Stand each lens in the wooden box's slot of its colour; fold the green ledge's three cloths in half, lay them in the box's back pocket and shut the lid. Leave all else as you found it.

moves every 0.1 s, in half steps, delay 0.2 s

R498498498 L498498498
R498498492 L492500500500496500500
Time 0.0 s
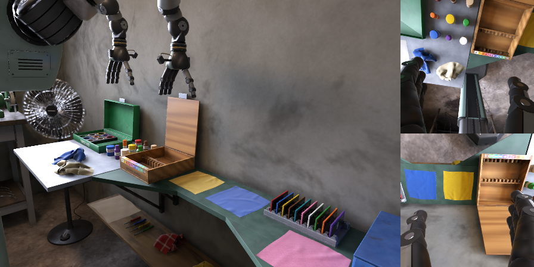C514 R483521498500600499422500562126t500425645i523574647m500574647r477574647e482417429 L414513544500600500579500438126t500576645i523426647m500426647r477426647e342419554

R501500484e510510490 L486502501500492500500
R502502471e519520475 L477506505500486500500
R504502460e525526464 L469510507500478500500
R506502450e527532453 L461512508500474500500
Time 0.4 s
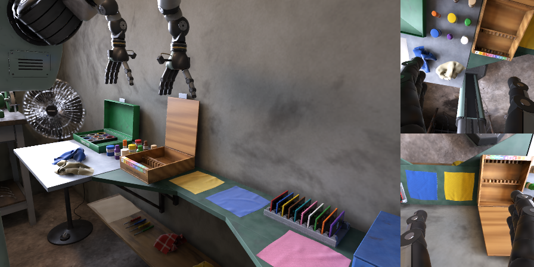C514 R483521496500600499422500562126t500425645i523574647m500574647r477574647e483418427 L412514545500600500581500442126t500576645i523426647m500426647r477426647e341419555

R507504439e523528446 L453512512500470500500
R507506435e515520444 L450514513500466500500
R507504437e505510446 L450514515500466500500
R507504437e499506447 L450516515500466500500
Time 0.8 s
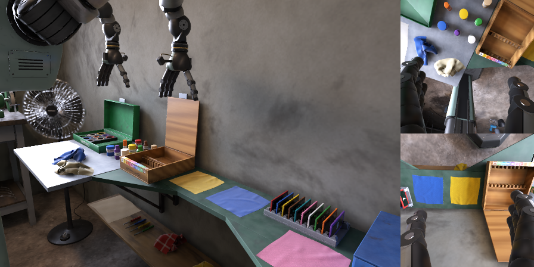C514 R485522484500600500422500562126t500425645i523574647m500574647r477574647e488424416 L404516547500600500592500460126t500576645i523426647m500426647r477426647e334422558

R507504439 L452514514500466500500
R509504437 L452516512500466500500
R509506437 L452516512500466500500
R509506437500500498500e490506445 L452514512500466502500
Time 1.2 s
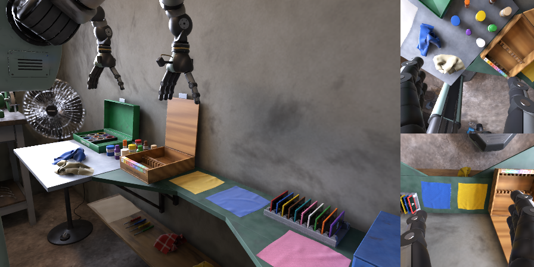C514 R487524471499600500422500562126t500425645i523574647m500574647r477574647e489426402 L393520550501600500599499486126t500576645i523426647m500426647r477426647e324425562

R507504437e481492449 L450514513500466502500
R507502437e477490450 L450514515502466500500
R507504437e479500447 L450514515502466500500
R507504437e477500450 L450514515500468500500
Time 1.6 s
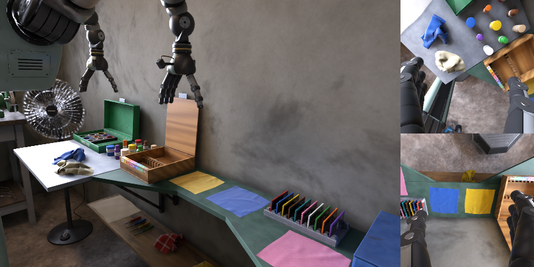C514 R490525457500600500422500562126t500425645i523574647m500574647r477574647e487429388 L383524554500600500599500512126t500576645i523426647m500426647r477426647e314429564

R509506437e470488455 L452516512500466500500
R509504435e470492455 L452516512500466500500
R509504435e473506451 L450516515500466502500
R507506437e475514452 L452514514500466502500
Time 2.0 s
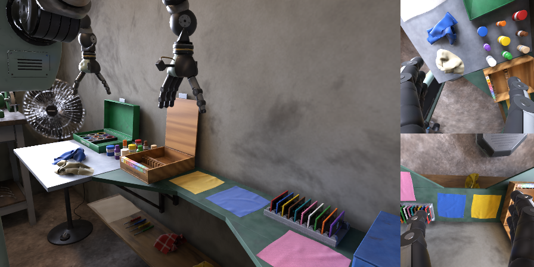C514 R492527443500600500422500562126t500425645i523574647m500574647r477574647e481429376 L373527557501600500593499537126t500576645i523426647m500426647r477426647e304434564

R509506435e470508453 L452514514500466500500
R509504435e465496460 L452514512500468500500
R509504435e460486466 L450514513500466500500
R509504435498498498500 L450516515500466500500
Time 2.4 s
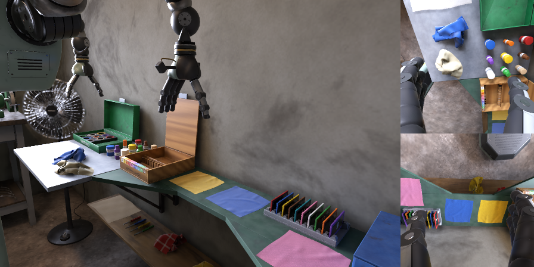C514 R494528430500600501422499562126t500425645i523574647m500574647r477574647e474431364 L363531560500600500580500560126t500576645i523426647m500426647r477426647e293440563

R507504437 L452516514500466502500
R507504437 L452514514500466502500
R509506437500500500500e464496473 L452514512500466502500
R508504441e468500476 L457514511502470500500
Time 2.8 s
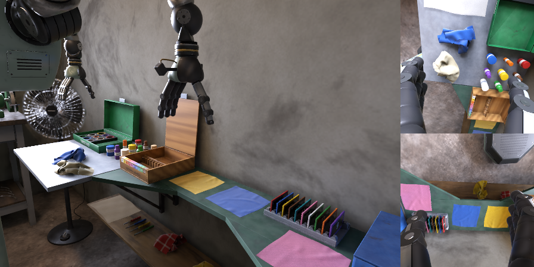C514 R496529416500600500421500562126t500425645i523574647m500574647r477574647e465428357 L352534563500600500562500578126t500576645i523426647m500426647r477426647e283446561

R506504452 L463510508502474500500
R504502462 L471508506500480500500
R503500475 L481506506500488502500e491502494
R501500485 L491504504500494502500e498496498
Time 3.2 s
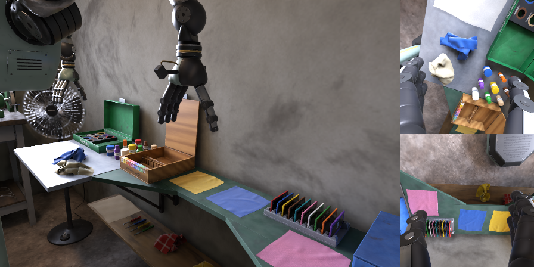C514 R498530404500600500421500562126t500425645i523574647m500574647r477574647e457426352 L343537566500600500543500590126t500576645i523426647m500426647r477426647e273453557

L496500501500498500500e500496498
hold
hold
R498498498
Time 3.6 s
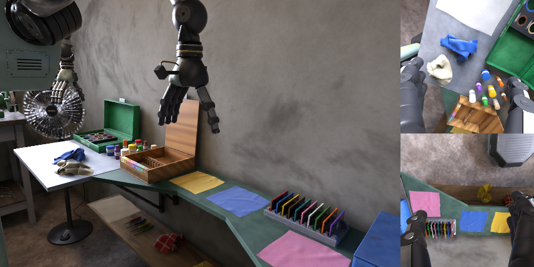C514 R499531402500600500421500562126t500425645i523574647m500574647r477574647e455426351 L342538567500600500540500592126t500576645i523426647m500426647r477426647e272454556

hold
hold
R498498498 L497498497
hold
hold
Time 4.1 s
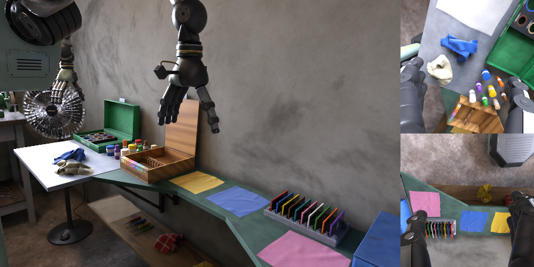C514 R499531402500600500421500562126t500425645i523574647m500574647r477574647e455426351 L342538567500600500540500592126t500576645i523426647m500426647r477426647e272454556

L498498498
B501496504
B504487513
B509474525
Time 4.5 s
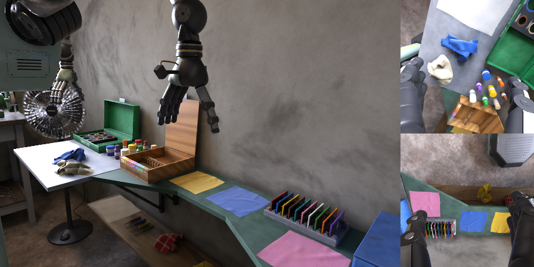C514 R499530402500600500421500562126t500425645i523574647m500574647r477574647e455425351 L341538566500600500540500592126t500576645i523426647m500426647r477426647e271454556

B514462535
B518451545
B520446550
L504498499 B521444553
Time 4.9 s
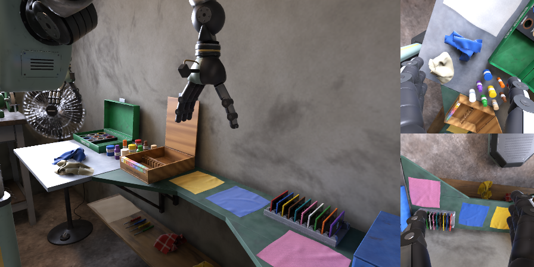C514 R513530410501600500416500555126t500425645i523574647m500574647r477574647e472426355 L342538560500600500531500595126t500576645i523426647m500426647r477426647e274453546

B521444554
B520448550
B517454545
B513464535
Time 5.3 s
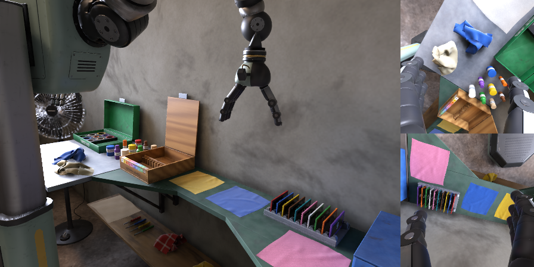C514 R543531428500600500409500541126t500425645i523574647m500574647r477574647e508426367 L350538549500600500516500599126t500576645i523426647m500426647r477426647e282454524

B509475524
B505487512
hold
hold
